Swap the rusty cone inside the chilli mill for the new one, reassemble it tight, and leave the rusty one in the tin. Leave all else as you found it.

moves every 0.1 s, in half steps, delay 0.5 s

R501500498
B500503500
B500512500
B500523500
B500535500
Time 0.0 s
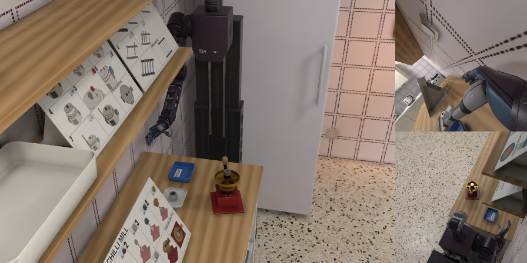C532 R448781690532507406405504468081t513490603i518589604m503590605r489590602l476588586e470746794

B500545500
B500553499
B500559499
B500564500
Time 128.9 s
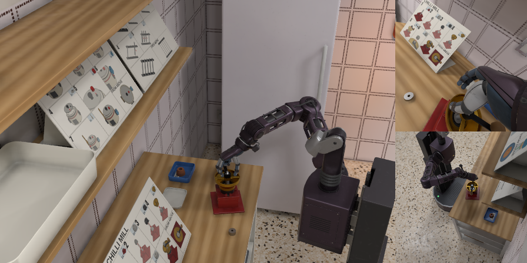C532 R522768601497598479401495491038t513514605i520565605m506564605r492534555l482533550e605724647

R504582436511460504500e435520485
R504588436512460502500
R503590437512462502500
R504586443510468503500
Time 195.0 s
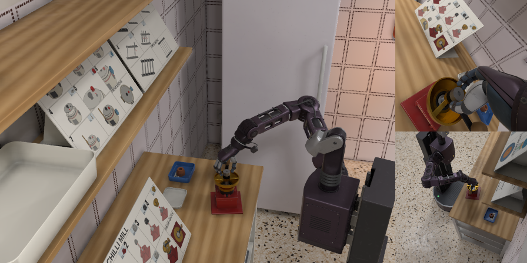C532 R521774614500600500405500468036t513515604i520564605m505564605r492534556l482534550e604724647

R499500497500434500500
R499500497500460500500
hold
hold
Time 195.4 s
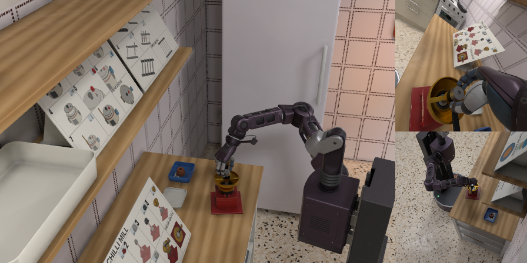C532 R521774614500600500434500425036t513515604i520564605m505564605r492534556l482533550e598732649

R502498497
Rt500504500i500496500m500497500
Rt500505500i500495500m500495500
Rt500505500i500495500
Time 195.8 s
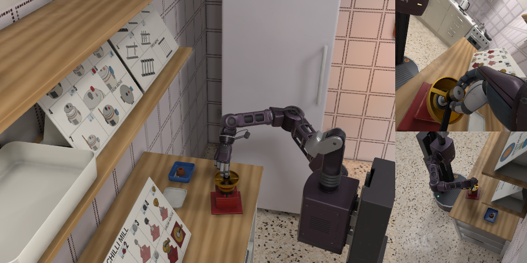C532 R520774614500600499471499404036t513515604i520564605m505564605r492534556l482533550e590734647

Rt500504500i500495500m500495500
Rt500504500i500495500m500495500
Rt500504500i500494500m500495500
Rt500502500i499500500m500495500
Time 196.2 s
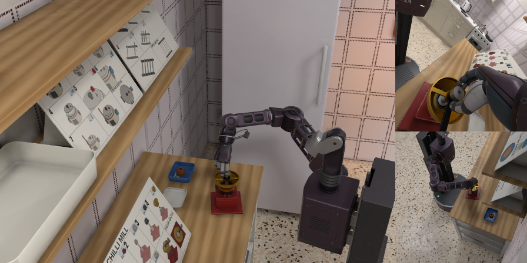C532 R521774614500600499472499404035t513515604i520563605m505563605r492534556l482533550e589734647

Rt500505499i499496499m500498499
Rt501512497i499493498m500496498r500500498l501500498
Rt501516495i499490497m500494497
R501500498500502500500t501512497i499492498m500495498r500500497
